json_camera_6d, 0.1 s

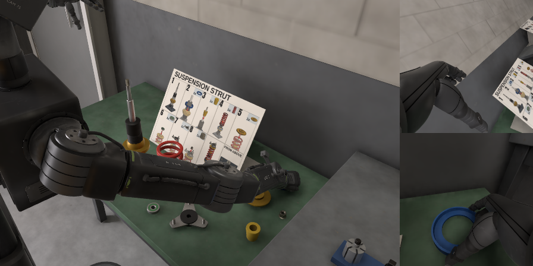R 289 164 1166, -6 32 94, 99 -6 8, 62, tips 12 -11 103, 14 90 104, 5 37 58, -8 34 52, -18 33 47. L -378 -395 1160, 58 70 42, -81 54 24, 81, tips 13 10 103, 18 -89 104, 3 -90 105, -11 -90 102, -24 -88 86. Base. Camera 835, 0 -80 -59
{"right": {"position": [0.289, 0.164, 1.166], "rotation": [-0.082, -0.944, 0.318, 0.995, -0.059, 0.083], "gripper": 0.062, "thumb": [0.012, -0.011, 0.103], "index": [0.014, 0.090, 0.104], "middle": [0.005, 0.037, 0.058], "ring": [-0.008, 0.034, 0.052], "little": [-0.018, 0.033, 0.047]}, "left": {"position": [-0.378, -0.395, 1.160], "rotation": [0.057, 0.474, -0.878, -0.811, 0.535, 0.237], "gripper": 0.081, "thumb": [0.013, 0.010, 0.103], "index": [0.018, -0.089, 0.104], "middle": [0.003, -0.090, 0.105], "ring": [-0.011, -0.090, 0.102], "little": [-0.024, -0.088, 0.086]}, "base": [0.000, 0.000, 0.000]}

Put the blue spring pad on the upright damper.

{"right": {"position": [0.290, 0.154, 1.159], "rotation": [-0.082, -0.945, 0.316, 0.995, -0.059, 0.083], "gripper": 0.047, "thumb": [0.012, -0.001, 0.106], "index": [0.014, 0.079, 0.107], "middle": [0.005, 0.037, 0.058], "ring": [-0.008, 0.035, 0.051], "little": [-0.018, 0.033, 0.046]}, "left": {"position": [-0.378, -0.395, 1.160], "rotation": [0.057, 0.474, -0.878, -0.811, 0.535, 0.237], "gripper": 0.081, "thumb": [0.013, 0.010, 0.103], "index": [0.018, -0.089, 0.104], "middle": [0.003, -0.090, 0.105], "ring": [-0.011, -0.090, 0.102], "little": [-0.024, -0.088, 0.086]}, "base": [0.000, 0.000, 0.000]}
